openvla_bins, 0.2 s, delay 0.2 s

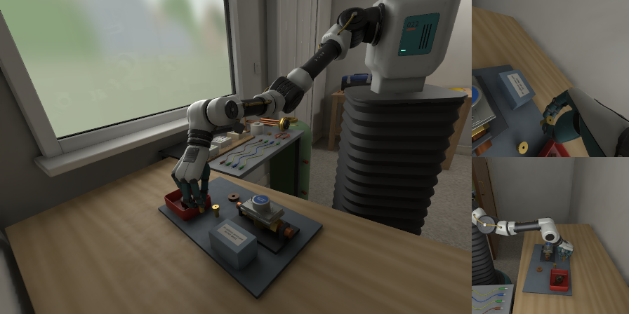R -89 111 550, 8 91 40, -36 40 -84, 9, tips 15 33 124, 24 55 125, 7 59 125, -10 43 56, -22 42 51. Base. Camera 412, -8 -91 -40

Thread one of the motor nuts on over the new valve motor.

143 117 120 127 103 116 0 128 128 128 128 128 128 128 128 128 128 128 128 128 128 128 128 128 128
